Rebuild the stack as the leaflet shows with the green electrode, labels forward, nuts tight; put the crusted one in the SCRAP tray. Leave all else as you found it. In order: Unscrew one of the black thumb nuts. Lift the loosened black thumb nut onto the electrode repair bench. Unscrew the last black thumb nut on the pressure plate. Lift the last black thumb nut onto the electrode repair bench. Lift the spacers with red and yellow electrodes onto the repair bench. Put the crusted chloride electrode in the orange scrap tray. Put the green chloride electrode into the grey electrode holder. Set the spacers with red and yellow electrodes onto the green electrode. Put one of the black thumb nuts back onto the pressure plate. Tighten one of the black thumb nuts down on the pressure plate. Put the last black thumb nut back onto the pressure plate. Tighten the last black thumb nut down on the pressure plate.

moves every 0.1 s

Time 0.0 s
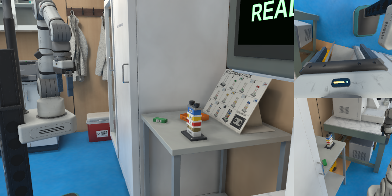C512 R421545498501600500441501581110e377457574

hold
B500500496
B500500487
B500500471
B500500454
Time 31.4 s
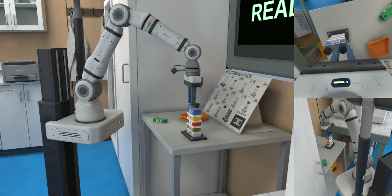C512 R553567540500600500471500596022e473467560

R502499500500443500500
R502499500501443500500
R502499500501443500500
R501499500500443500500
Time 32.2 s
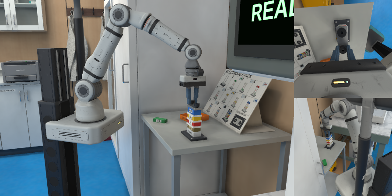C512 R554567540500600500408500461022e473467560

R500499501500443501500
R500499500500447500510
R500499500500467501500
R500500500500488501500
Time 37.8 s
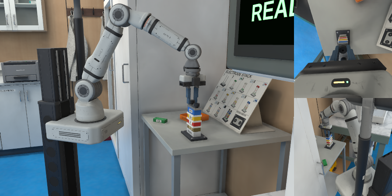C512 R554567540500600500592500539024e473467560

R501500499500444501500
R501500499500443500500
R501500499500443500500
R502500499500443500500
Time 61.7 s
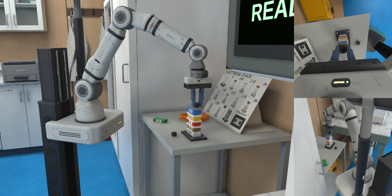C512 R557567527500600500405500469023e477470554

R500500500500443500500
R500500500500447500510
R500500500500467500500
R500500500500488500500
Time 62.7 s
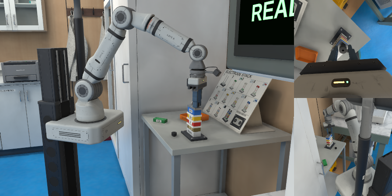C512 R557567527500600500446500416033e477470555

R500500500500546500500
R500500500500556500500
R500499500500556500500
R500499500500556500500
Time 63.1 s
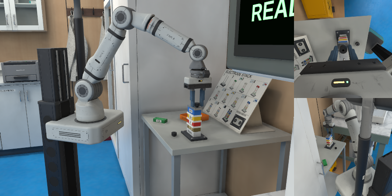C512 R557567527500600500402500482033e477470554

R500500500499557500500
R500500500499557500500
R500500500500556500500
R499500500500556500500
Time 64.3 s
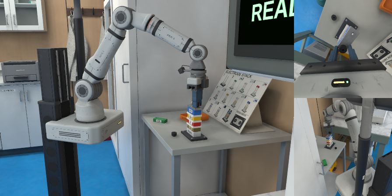C512 R557567527500600500568500573033e478470554

R500500500500557500500
R499500500500556500500
R500500500500556500500
R500499500500556500500
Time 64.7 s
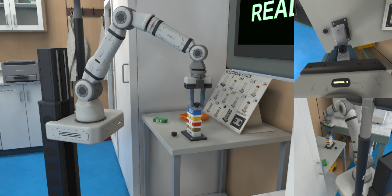C512 R557567527500600500600500499033e478470554

R500499500500557500500
R500500500499557500500
R500500500499556500500
R500500500499556499500
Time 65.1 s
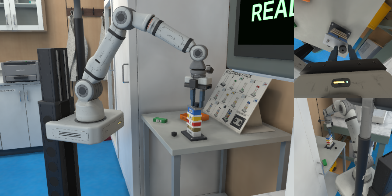C512 R557567527500600500566500425033e478470554

R500500500499556499500
R500499501500556500500
R500500500500553500483
R499500499500535500500
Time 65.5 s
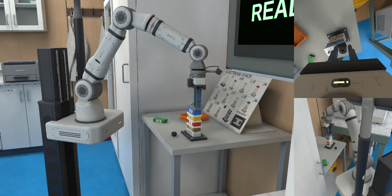C512 R557567527500600500494500400032e478470554

R499500500500514500500
R500499501500503500500
hold
hold
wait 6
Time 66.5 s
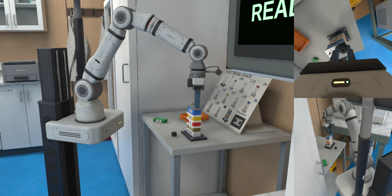C512 R557567527500600500489500401024e478470554

R500498500500477500500
R500498500500454500500
R500498500500444500500
R500498500500444500500
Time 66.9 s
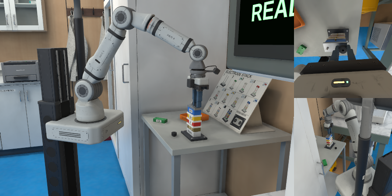C512 R557567527500600500541500409024e478470555

R500498500500443500500
R500498499501443500500
R500498499501443500500
R500498499500444500500
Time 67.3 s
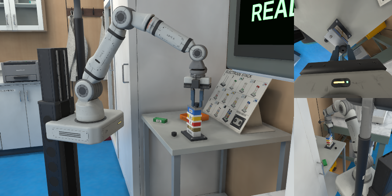C512 R557567527500600500595500470024e477470555

R500498499500444500500
R500498499500443501500
R500498499500443501500
R500498499501443501500
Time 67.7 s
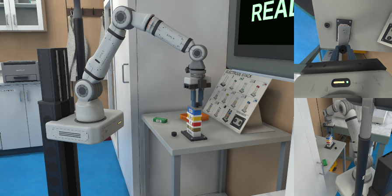C512 R557567527500600500586500550024e477470555

R500498499501444501500
R501498499500444500500
R501498499500443500500
R501498499500443500500
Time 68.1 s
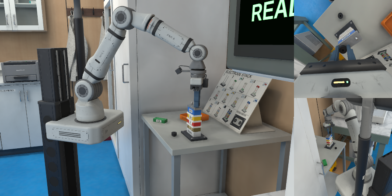C512 R557567527500600500521500598024e478470554

R501498500500443500500
R501498500500443500500
R501498500501444500500
R501498500501444500500
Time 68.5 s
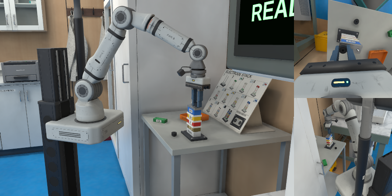C512 R557567527500600500441500581024e477470555

R501498500501443500500
R501498500501443500500
R501498500501443500500
R500498500501443500500
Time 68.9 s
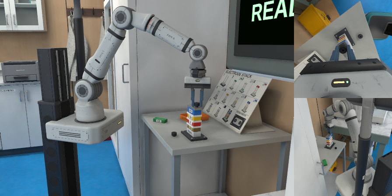C512 R557567527500600500401500510024e477470555

R500498500501444500500
R500498500501444500500
R500498500500443500500
R500499500500447500510
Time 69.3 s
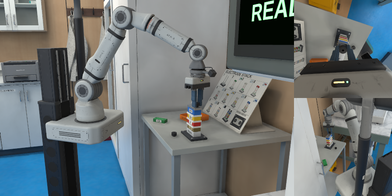C512 R557567527500600500426500433024e477470555

R500499500500467500508
R500499500500488500500
R500499500
hold
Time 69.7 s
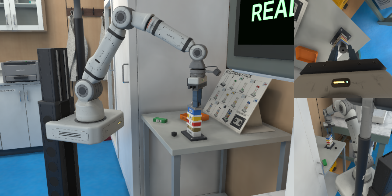C512 R557567527501600500448500414032e477470555

hold
hold
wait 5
R499500500500523500500
R499500500500546500500
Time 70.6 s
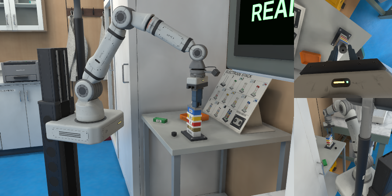C512 R557567527500600500430500428032e477470555

R500500500500555500500
R500500500500556500500
R500500500500557500500
R500500500500557500500
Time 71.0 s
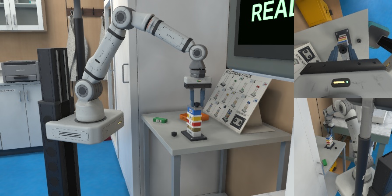C512 R557567527500600500400500503032e477470554

R500500500499556500500
R500500500499556500500
R500499500500556500500
R500499500500556500500
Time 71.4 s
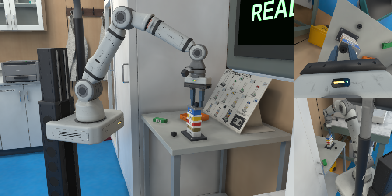C512 R557567527500600500435500576032e477470555

R500500500500557500500
R500500500500557500500
R499500500500556500500
R500500500500556500500
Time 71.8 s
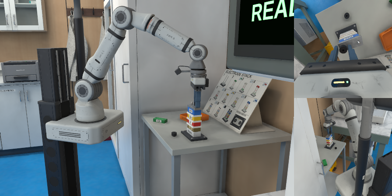C512 R557567527500600500512500599032e477470554

R500499500500556500500
R500499500500556500500
R500500500499557500500
R500500500499557500500
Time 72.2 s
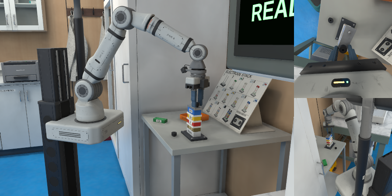C512 R557567527500600500582500557032e477470554

R500500500500556500500
R500500500500556500500
R500500500500557500500
R500500501499557499500
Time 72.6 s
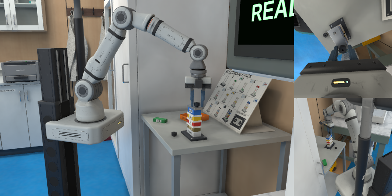C512 R557567527500600500597500478032e478470554

R499499500499556499500
R499499500500556500500
R500500500500556500500
R500500500500556500500
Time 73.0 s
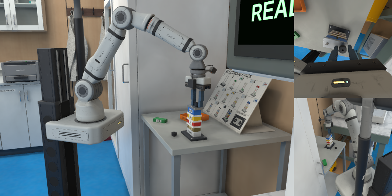C512 R557567527500600500549500413032e477470554

R500500500499556500500
R500499500499553500483
R500500500500535500500
R500500500500515500500
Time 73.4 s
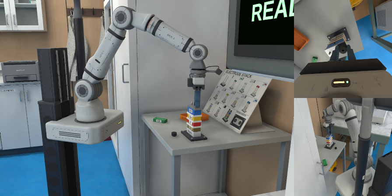C512 R557567527500600500489500401024e477470554

hold
hold
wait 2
R500500500500476500500
R500500500500453500500
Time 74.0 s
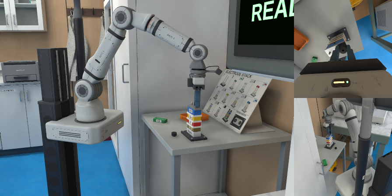C512 R557567527500600500501500400024e478470555

R500500500500444500500
R500500499501444500500
R500500499501444500500
R500500499500443500500
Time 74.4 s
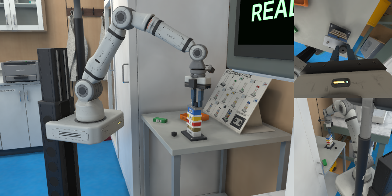C512 R557567528500600500574500433024e477470555

R500500499500443500500
R500500499501444500500
R500500499500444501500
R500500499500443501500
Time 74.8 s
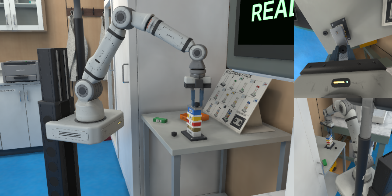C512 R557567528500600500599500510024e477470555

R500500499500443500500
R500500499500443500500
R500500499500443501500
R500500499500444501500
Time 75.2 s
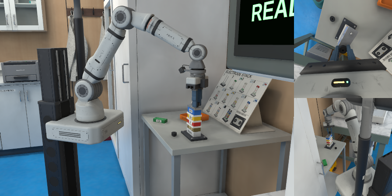C512 R557567527500600500558500581024e477470555

R501500499500444500500
R501500499500443500500
R501500499500443500500
R501500500500443500500
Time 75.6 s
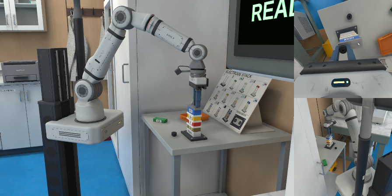C512 R557567527500600500479500598024e477470555

R501500500500443500500
R501500500501444500500
R501500500501444501500
R500500500500443501500
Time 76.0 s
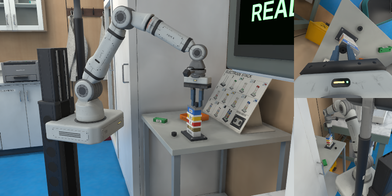C512 R557567527500600500414500550024e477470554

R500500500500443500500
R500500500500443500500
R500500500500444500500
R500500500501444500500
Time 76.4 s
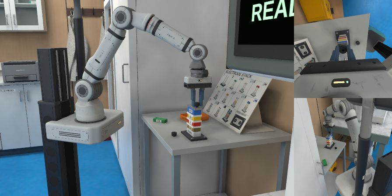C512 R557567527500600500405500469024e477470555

R500500500501443500500
R500499500500447500500
R500497500500467500500
R500496500500488500500
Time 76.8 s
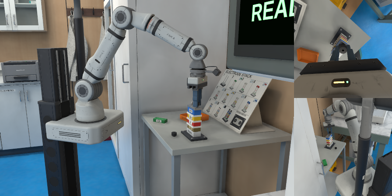C512 R557566527500600500447500415024e477470555

R500497500500498500500
hold
hold
hold
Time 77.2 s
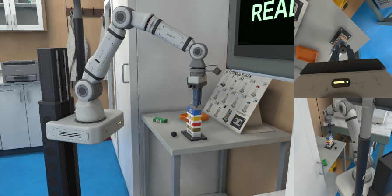C512 R557566527500600500449500414024e477470555

R499492500500509500500
R498485499500520500500
R493482498500534500500
R489485496500544500500
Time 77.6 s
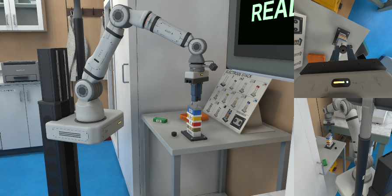C512 R555560527500600500421500439024e475468555

R487486495500548500500
R486486495500549500500
R486487495499550500500
R486487495499550501500
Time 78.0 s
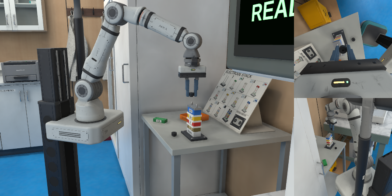C512 R550554524500600500400500507024e469465556

R487487496500550501500
R487487495500550500500
R486487495500550500500
R485486495500550500500
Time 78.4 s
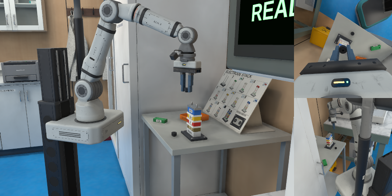C512 R544549522500600500431500573024e463463556

R486486495500550500500
R487486495499550500500
R487487495499550501500
R486487496500549500500
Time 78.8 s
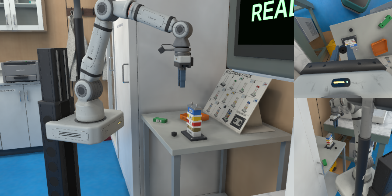C512 R538543520500600500498500600024e458460558

R487488496500546500500
R489489496500540500500
R494494497500524500500
R498498499500509500500
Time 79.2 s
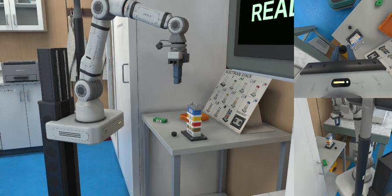C512 R534539519500600500543500590024e454459558

hold
hold
hold
R500502500
R500506500e500507500
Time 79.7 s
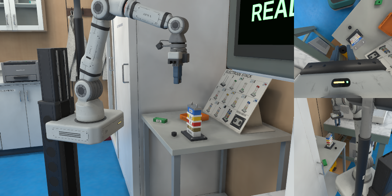C512 R534540519500600500544500590024e454459558

R500511500e500513500
R500515500e499517500
R500519500e500519500
R499524500e500521500
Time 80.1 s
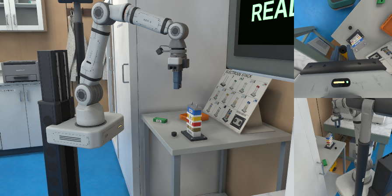C512 R534546519500600500544500590024e454466558

R500527500e501522499
R500524500e501522500
R500522500e500522500
R500521500e500522500
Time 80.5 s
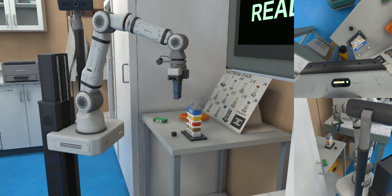C512 R534557519500600500544500590024e454475558

R500521500e500521500
R500520500e500520500
R500520500e500520500
R500520500e500521500
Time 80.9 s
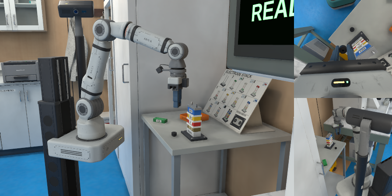C512 R534566519500600500544500590024e454484558

R500521500e500521500
R500520500e500521500
R500519500e500521500
R500520500e500521500
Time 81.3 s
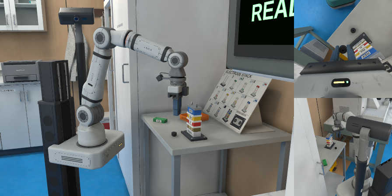C512 R534575519500600500544500590024e454493558

R500520500e500521500
R499521500e500521500
R499521500e500521500
R500521500e500521500
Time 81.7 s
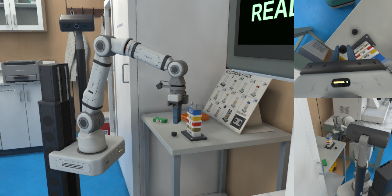C512 R534584519500600500544500590024e454502558

R500520500e500521500
R500521500e500521500
R500521500e500521500
R500520500e500521500
